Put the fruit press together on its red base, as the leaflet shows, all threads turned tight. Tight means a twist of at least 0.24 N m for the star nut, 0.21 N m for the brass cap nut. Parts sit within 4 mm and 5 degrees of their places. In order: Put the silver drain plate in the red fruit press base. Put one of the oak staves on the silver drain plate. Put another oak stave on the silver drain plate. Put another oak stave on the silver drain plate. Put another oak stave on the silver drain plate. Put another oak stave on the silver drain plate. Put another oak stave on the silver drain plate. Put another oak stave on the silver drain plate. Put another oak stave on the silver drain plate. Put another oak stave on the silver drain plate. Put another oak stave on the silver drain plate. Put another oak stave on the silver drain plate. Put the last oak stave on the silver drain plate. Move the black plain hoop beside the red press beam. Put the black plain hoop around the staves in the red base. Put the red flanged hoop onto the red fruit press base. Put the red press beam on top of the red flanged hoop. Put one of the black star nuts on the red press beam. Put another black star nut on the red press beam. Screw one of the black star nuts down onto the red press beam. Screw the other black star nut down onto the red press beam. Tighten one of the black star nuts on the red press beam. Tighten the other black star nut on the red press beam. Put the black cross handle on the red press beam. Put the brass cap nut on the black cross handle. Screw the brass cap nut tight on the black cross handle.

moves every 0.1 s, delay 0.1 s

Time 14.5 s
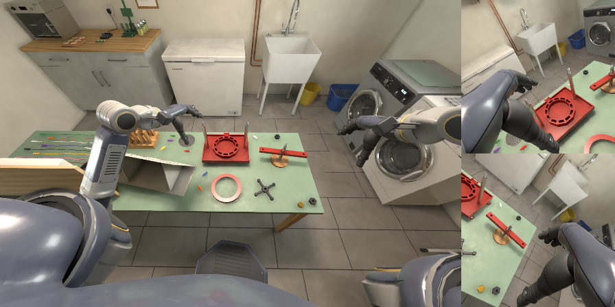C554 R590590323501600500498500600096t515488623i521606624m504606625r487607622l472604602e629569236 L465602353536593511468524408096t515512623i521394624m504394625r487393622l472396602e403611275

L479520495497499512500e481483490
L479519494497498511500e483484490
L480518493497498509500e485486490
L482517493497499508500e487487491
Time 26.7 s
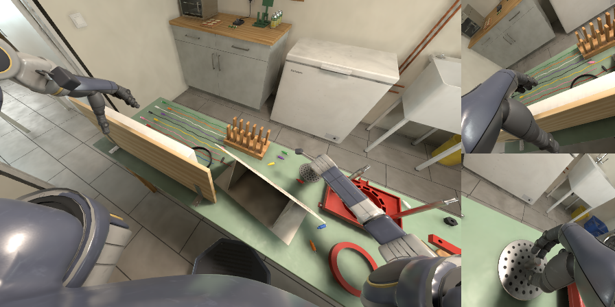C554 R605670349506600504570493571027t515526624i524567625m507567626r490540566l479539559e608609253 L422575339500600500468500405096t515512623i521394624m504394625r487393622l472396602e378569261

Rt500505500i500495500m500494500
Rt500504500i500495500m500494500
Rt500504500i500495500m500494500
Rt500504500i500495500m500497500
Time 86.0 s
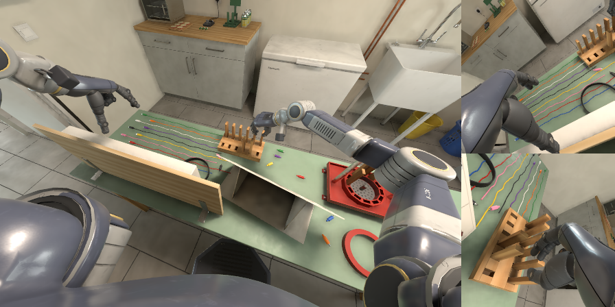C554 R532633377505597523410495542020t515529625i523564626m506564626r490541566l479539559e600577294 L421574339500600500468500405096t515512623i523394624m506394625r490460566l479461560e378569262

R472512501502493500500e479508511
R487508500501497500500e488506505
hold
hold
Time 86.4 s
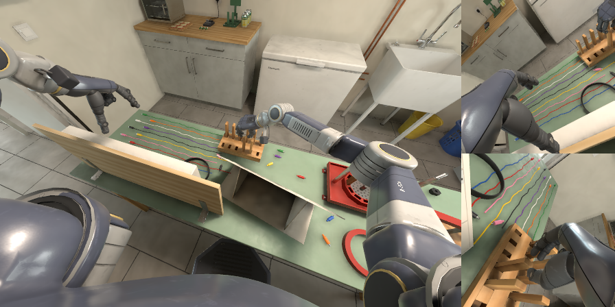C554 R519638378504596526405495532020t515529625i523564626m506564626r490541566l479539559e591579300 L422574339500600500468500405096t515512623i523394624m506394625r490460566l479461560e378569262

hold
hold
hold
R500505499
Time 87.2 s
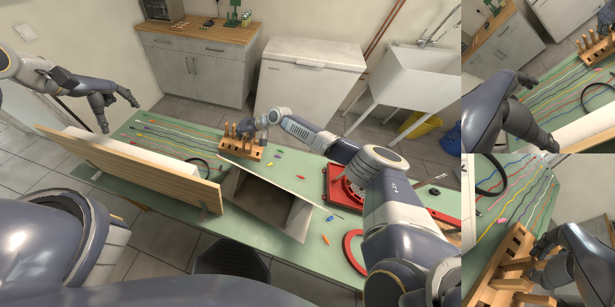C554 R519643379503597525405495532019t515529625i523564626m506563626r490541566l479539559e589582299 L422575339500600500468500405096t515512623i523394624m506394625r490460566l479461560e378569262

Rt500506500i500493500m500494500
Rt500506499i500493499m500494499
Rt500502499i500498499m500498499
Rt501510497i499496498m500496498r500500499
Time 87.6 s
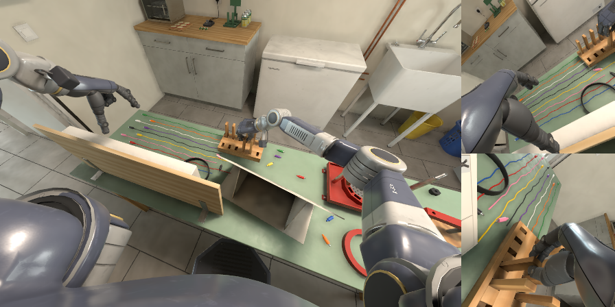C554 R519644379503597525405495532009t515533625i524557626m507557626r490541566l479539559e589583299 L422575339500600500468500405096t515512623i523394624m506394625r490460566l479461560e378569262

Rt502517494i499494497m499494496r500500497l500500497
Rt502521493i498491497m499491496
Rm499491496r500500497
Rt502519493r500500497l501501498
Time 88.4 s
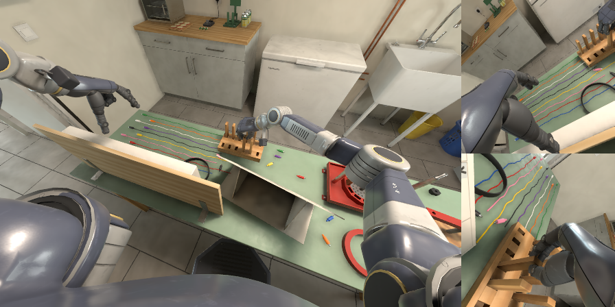C554 R519640378503597525405495532007t515536624i523558625m506557625r490541560l479541554e590582299 L422575339500600500468500405096t515512623i523394624m506394625r490460566l479461560e378569262

R502444498500501500500e508470504
R507442496500504500500r500501498l500501498e511468501
R515444493500507500500e516469495
R527451489500513500500e524469487
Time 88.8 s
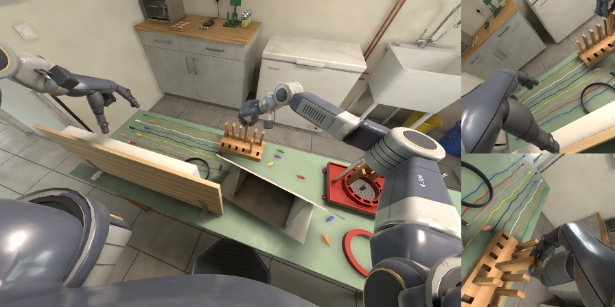C554 R521616378505597526407495536007t515536624i523558625m506557625r490541557l479541552e594569300 L422574339500600500468500405096t515512623i523394624m506394625r490460566l479461560e378569262

R539460485500520500500r499501499e531468480
R546468482499523500500e532469473
R549472481499525500500e529469470
R550475481500526500500e525471469
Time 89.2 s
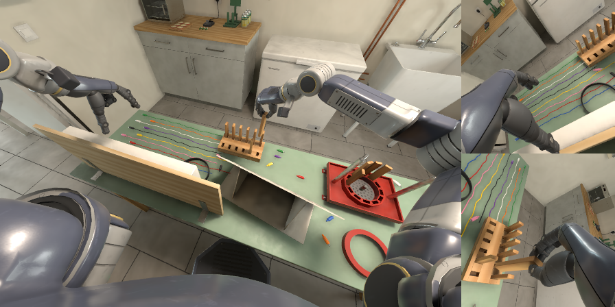C554 R538599371512597523421495562007t515536624i523558625m506557625r490542556l478542551e607555292 L421574339500600500468500405096t515512623i523394624m506394625r490460566l479461560e378569262

R549474481500526500500e521473469
R549474481499526500500e519485471
R549475481499525500500e517501475
R551477481500526500500e515510478
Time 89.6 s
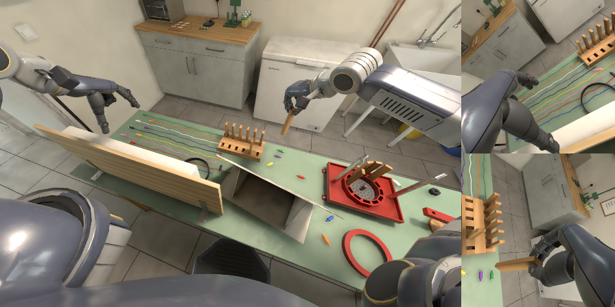C554 R560588363520597517451495587007t515536624i523558625m506557625r490542556l478542551e617544278 L421575339500600500468500405096t515512623i523394624m506394625r490460566l479461560e378569262

R552480481500527500500e513510479
R553483481499527500500
R554488481499528500500e509503481
R555493480500528500500e508504481
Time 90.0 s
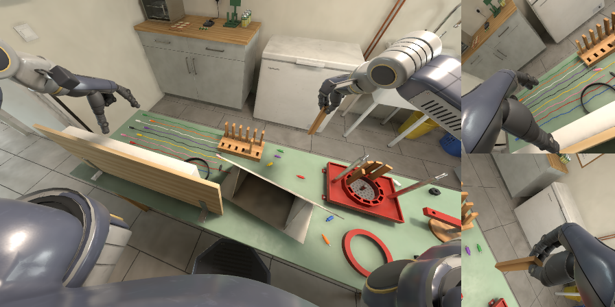C554 R583580355524597508489495599007t515536624i523558625m506557625r490542556l478542551e623547267 L421574339500600500468500405096t515512623i523394624m506394625r490460566l479461560e378569262

R556498480499528500500
R556503480499529499500
R555507480499529499500
R554513480500528500500e504501485
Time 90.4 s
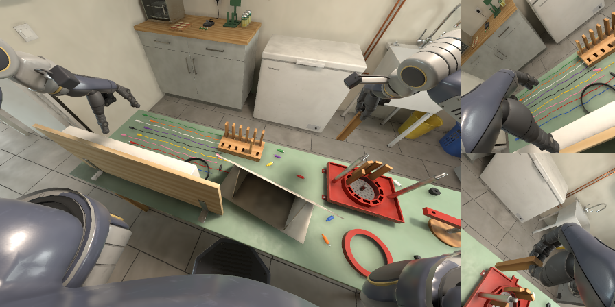C554 R608580346526597496532495594007t515536624i523558625m506557625r490542556l478542551e627547258 L421574339500600500468500405096t515512623i523394624m506394625r490460566l479461560e378569262

R553516480500527500500e504502485
R553519480500526499500e503505489
R552520481500526499500e502508494
R552521481499527500500e501507498
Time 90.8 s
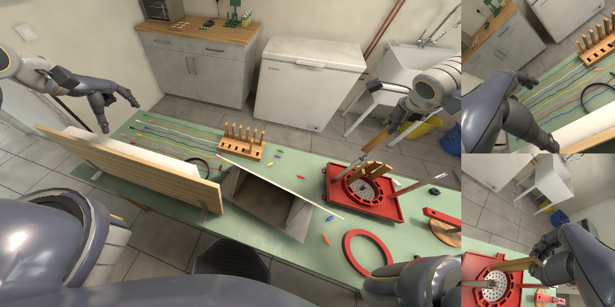C554 R631587338522597487567495574007t515536624i523558625m506557625r490542556l478542551e629549252 L421574339500600500468500405096t515512623i523394624m506394625r490460566l479461560e378569262

R552521481500526500500e501508499
R552521481500526499500e501511500
R550524481500525499500e500512504
R544532484500522499500e499514508
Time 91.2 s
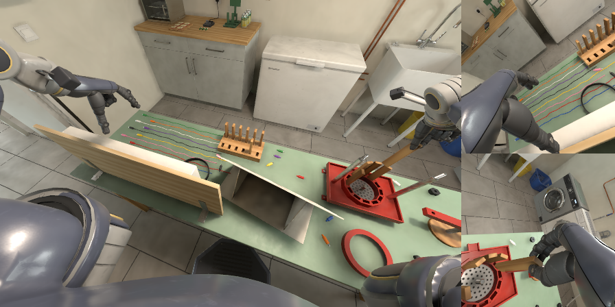C554 R654598330515597479591495541007t515536624i523558625m506557625r490542556l478542551e629554250 L421575339500600500468500405096t515512623i523394624m506394625r490460566l479461560e378569262

R535541487500518499500e499520509 Le500502502
R521549492500511500500e498526506
R509552496500504500500e498525505
R501544499500501499500 Le500497500
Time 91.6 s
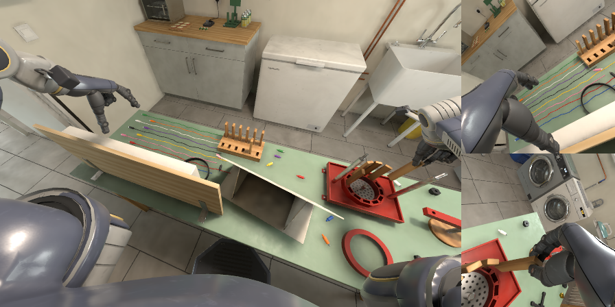C554 R667616325509597475598496519007t515536624i523558625m506557625r490542556l478542551e628562253 L421574339500600500468500405096t515512623i523394624m506394625r490460566l479461560e378569262

R498530500
R499515500
hold
hold
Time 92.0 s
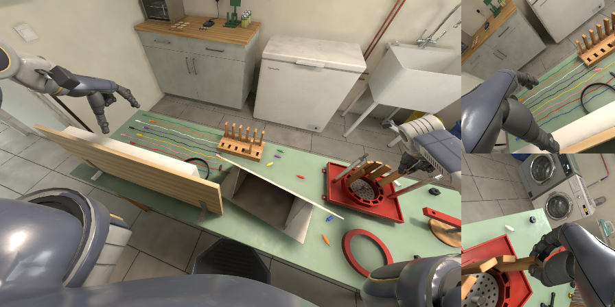C554 R667628325510596475598495519007t515536624i523558625m506557625r490542556l478542551e628568254 L421574339500600500468500405096t515512623i523394624m506394625r490460566l479461560e378569262

hold
R499499499501498501500
R498501500501497502500
R499504499500498501500
R499507499
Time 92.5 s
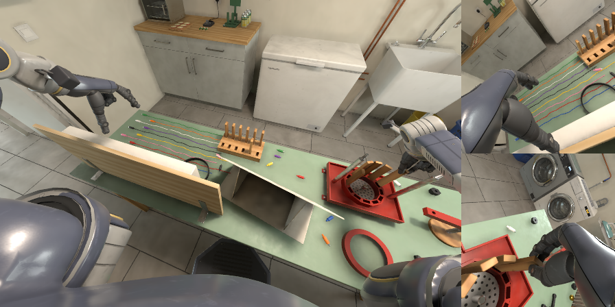C554 R667628325509597476598496521007t515536624i523558625m506557625r490542556l478542551e628568253 L421574339500600500468500405096t515512623i523394624m506394625r490460566l479461560e378569262

R499510500
R499512500
R500513499
R500512498
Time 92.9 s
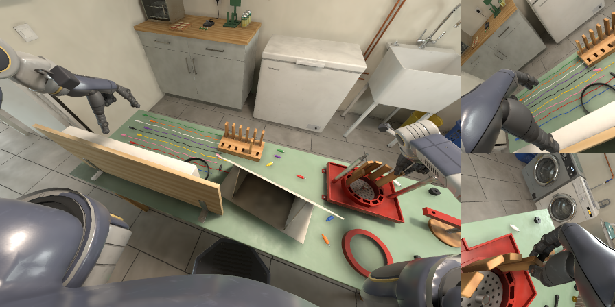C554 R666633325509597476598496522007t515536624i523558625m506557625r490542556l478542551e627571254 L421574339500600500468500405096t515512623i523394624m506394625r490460566l479461560e378569262

R500507499
R500502499
hold
Rt501518493i499491497m499490495r500501499
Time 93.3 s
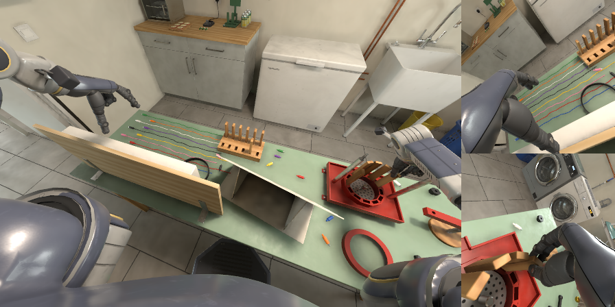C554 R667636325509597476598496522007t515536624i523558625m506557625r490542556l478542551e627573254 L421574339500600500468500405096t515512623i523394624m506394625r490460566l479461560e378569262

Rt501514496i499493498m500493497
Rt500505499i500498499m500497499r500500499
Rt500499500i500501500m500501500r500499500
Rt500498500i500502500m500502500
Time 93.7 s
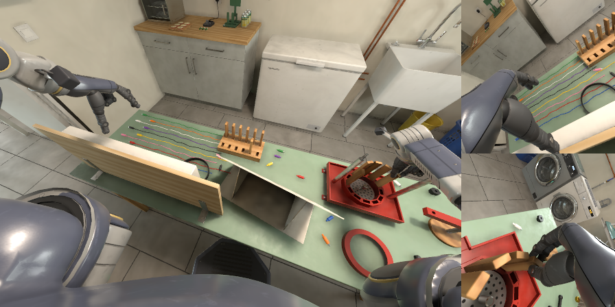C554 R667636325509597476598496522009t514534625i524558625m506558626r490542556l478542551e627573254 L421574339500600500468500405096t515512623i523394624m506394625r490460566l479461560e378569262

Rt500497500i499503500m500503500
Rt500496500i499504500m500504500
Ri500504500m500505500r500498503l500499504
Rr500499506l500499503
Rr500499504l501498506
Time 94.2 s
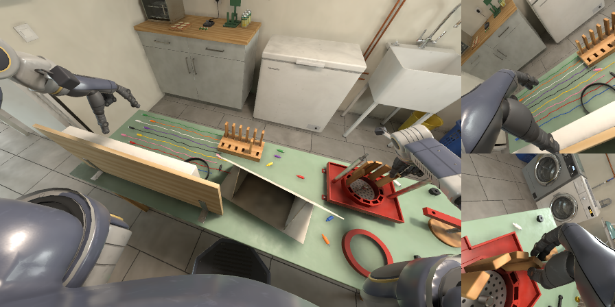C554 R667636325509597476598496522017t514530625i523563626m506563626r490541557l478541552e627573254 L421574339500600500468500405096t515512623i523394624m506394625r490460566l479461560e378569262

Rr500500502l500500503
Rt501500500r500501504l500500503
Rl500500502
R499497499500499500500m500499500
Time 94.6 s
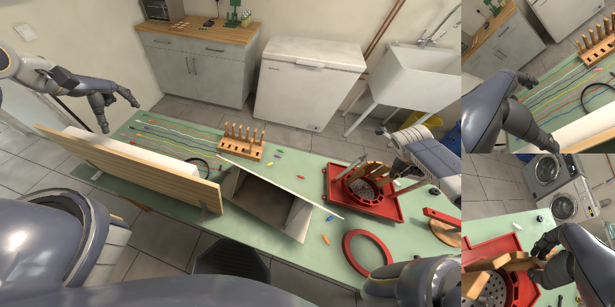C554 R667636325509597476598496522020t515530625i523564626m506565626r490540562l478540557e627573254 L421574339500600500468500405096t515512623i523394624m506394625r490460566l479461560e378569262

R497484501500498500500r500500502
R492471505501495501500l501500501
R477471517501486501500r500499501e502487499
R462480529501478502500l500499501e501488502
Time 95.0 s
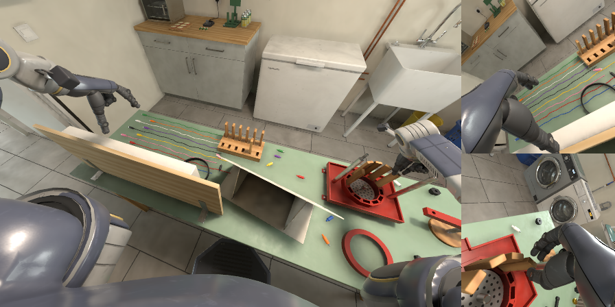C554 R665630326510597477597497525019t515530625i523564626m506564626r490541566l478540559e628570253 L421574339500600500468500405096t515512623i523394624m506394625r490460566l479461560e377569262

R454490535502473502500e500494505
R452497537502471502500e498502508
R452499537502470503500e497503510
R452500536503471503500l501500500e497502510
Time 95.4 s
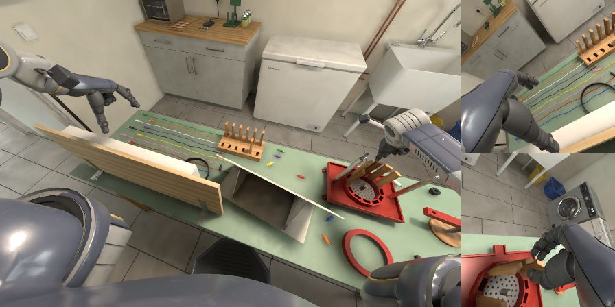C554 R647624341515598484580498560019t515530625i523564626m506564626r490540566l478539560e628567255 L421574339500600500468500405096t515512623i523394624m506394625r490460566l479461560e378568262

R452499535503471503500e496503513
R451499533502470503500e495504515
R449500531502470503500e494504516
R448502529502470503500e493505517
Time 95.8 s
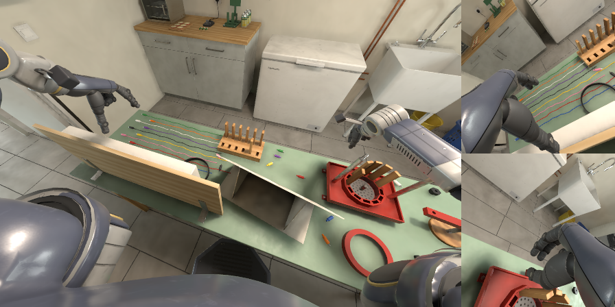C554 R625624357516599493546499589019t515530625i523564626m506564626r490540566l479539560e626568261 L421574339500600500468500405096t515512623i523394624m506394625r490460566l479461560e378568262

R447503525502470503500e492506518
R445504521501470503500e491507518
R444504517501469504500e490508518
R443504514501469504500e488509520
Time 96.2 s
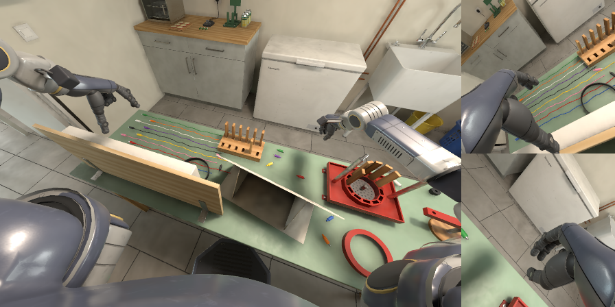C554 R602626369513599502502498600019t515530625i523564626m506564626r490540566l479539560e622570268 L421574339500600500468500405096t515512623i523394624m506394625r490460566l479461560e378568262

R442505510500470503500e486510521
R441507506499470503500e483512523
R441508503499471503500e480513525
R441508502499471503500e477514525
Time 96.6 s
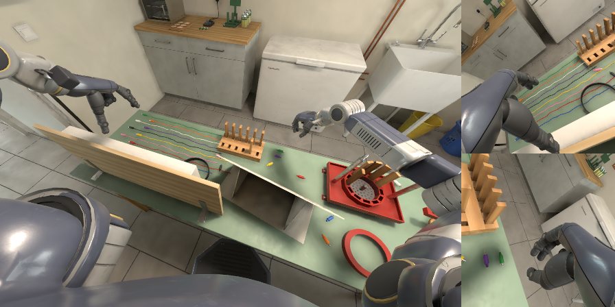C554 R576628374506600505457498590019t515530625i523564626m506564626r490540566l479539560e616574277 L421574339500600500468500405096t515512623i523394624m506394625r490460566l479461560e378569262

R441507501499471503500e473513527
R441508500499471503500e469510529
R442508501499471503500
R444508501499472503500
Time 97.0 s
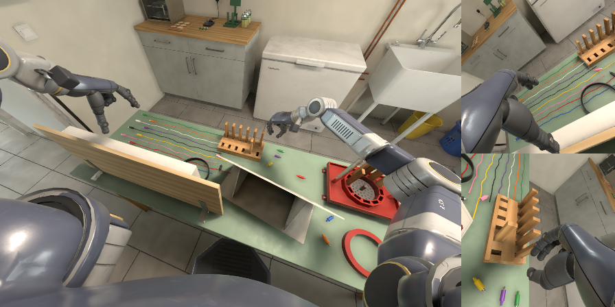C554 R549632375500600505422497563019t515530625i523564626m506564626r490540566l479539560e605579289 L421574339500600500468500405096t515512623i523394624m506394625r490460566l479461560e378569262

R455510500499478502500
R470512499500485501500
R486508499500493501500
hold
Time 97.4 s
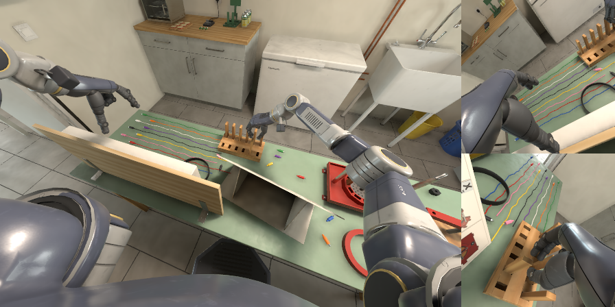C554 R529637376495600502406495534019t515530625i523564626m506564626r490540566l479539560e590583299 L422575339500600500468500405096t515512623i523394624m506394625r490460566l479461560e378569261

hold
hold
hold
hold
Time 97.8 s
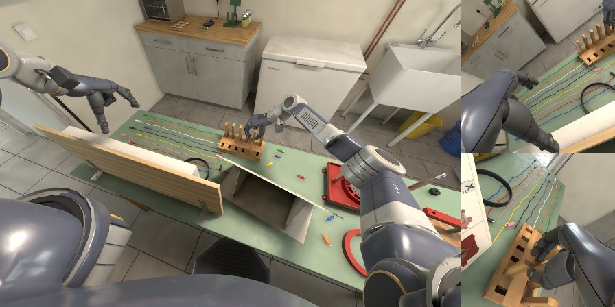C554 R528638376495600502406495532019t515530625i523564626m506564626r490540566l479539560e588583300 L422574339500600500468500405096t515512623i523394624m506394625r490460566l479461560e378569262

hold
R502499498
hold
hold
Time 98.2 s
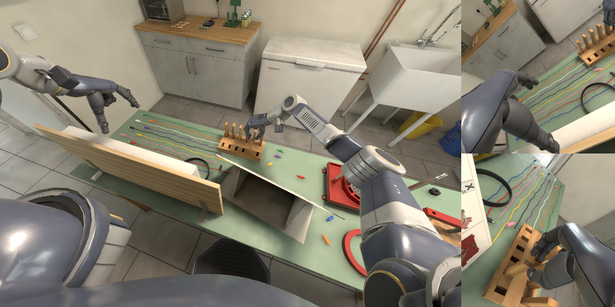C554 R528638376495600502406495533019t515530625i523564626m506564626r490540566l479539560e589583299 L422574339500600500468500405096t515512623i523394624m506394625r490460566l479461560e378569261

hold
R500506499500499500500
R500512498
R501513498
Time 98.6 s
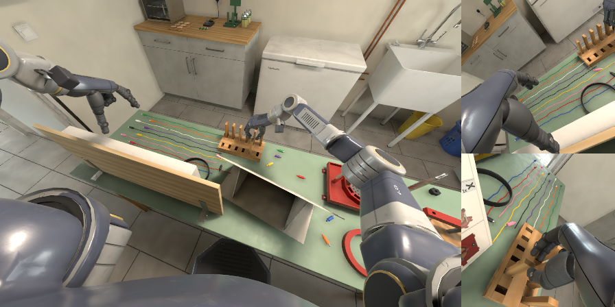C554 R528639376495600502405495532019t515530625i523564626m506564626r490540566l479539560e588584299 L421574339500600500468500405096t515512623i523394624m506394625r490460566l479461560e378569262

R501511498t500505500i500495500m500495500
R501507499t500506500m500494500
Rt500506500i500494500m500494500
Rt500506500i500494500m500494500
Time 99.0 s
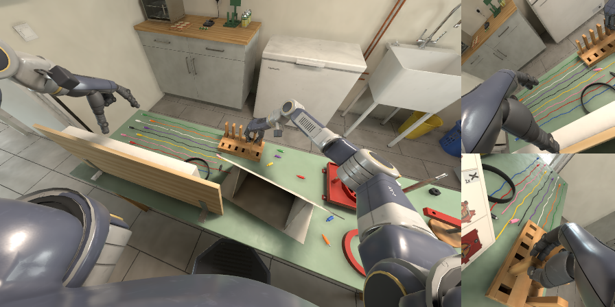C554 R528644376495600501405495532012t515533625i523560626m506560626r490540566l479539560e587586299 L422574339500600500468500405096t515512623i523394624m506394625r490460566l479461560e378569262

Rt500504498i500498499m500497498
Rt501512496i499496498m500495497r500500498l500501498
Rt502519493i499493497m499493496r500500497l500500497
Rt502520493i498491497m499491496r500500497l501500497
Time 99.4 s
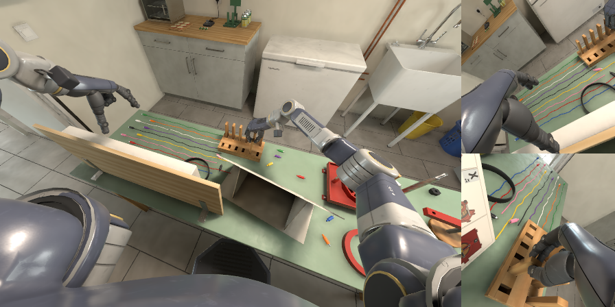C554 R528644376495600502405495532008t515535625i524558626m507558626r490540566l479539559e587586299 L422574339500600500468500405096t515512623i523394624m506394625r490460566l479461560e378569262

Rr500500497l501501497
R500499498r500500497l501501498
R500496498r500500497l500500498e501495502
R501485499r500500497l500500498
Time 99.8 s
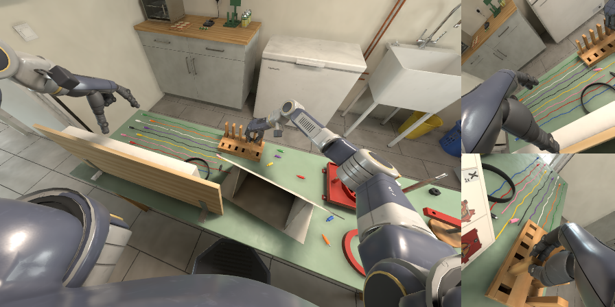C554 R528644376495600502405495532007t516536624i523558626m506557625r490540561l479540555e587586299 L422574339500600500468500405096t515512623i523394624m506394625r490460566l479461560e378569262

R504470499
R513459497500501500500t501519493i499490496r500501497l500501498
R525455495500503500500e522480494
R539465493500505500500e528484487
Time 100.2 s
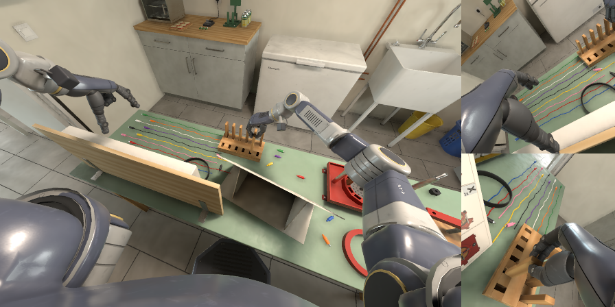C554 R531632375495600502406495532007t515536624i523558626m506557625r490540558l479540553e591581299 L422574339500600500468500405096t515512623i523394624m506394625r490460566l479461560e378568261

R550478492500507500500i498491497r500501499l500501499e529492482
R556488491500507500500e527497480
R557491491500507500500e525498478
R557492490499507500500t502519493r499501499e522498478
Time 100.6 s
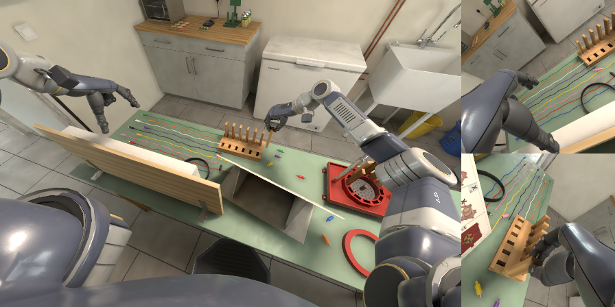C554 R551621373496600503409495541007t515536624i523558625m506557625r490542557l478541551e604576291 L421574339500600500468500405096t515512623i523394624m506394625r490460566l479461560e378568262

R556493489500507500500e520498479
R556494486500507500500e519499477
R555495483500507500500e518499476
R554495481500508500500e517499475
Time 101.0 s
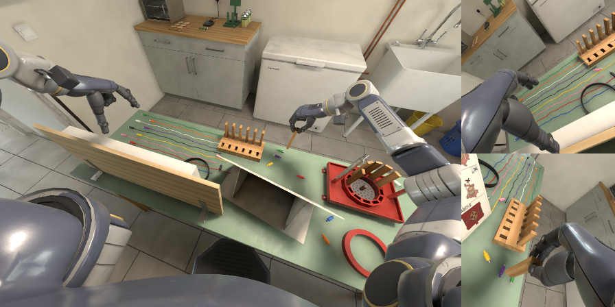C554 R575619368496600503414495551007t515536624i523558626m506557625r490542556l478542551e614576280 L421574339500600500468500405096t515512623i523394624m506394625r490460566l479461560e378569262

R554496479500508500500e516499475
R553497476499507500500e514499474
R552498474499507500500e512500474
R550498472500507500500e511500473
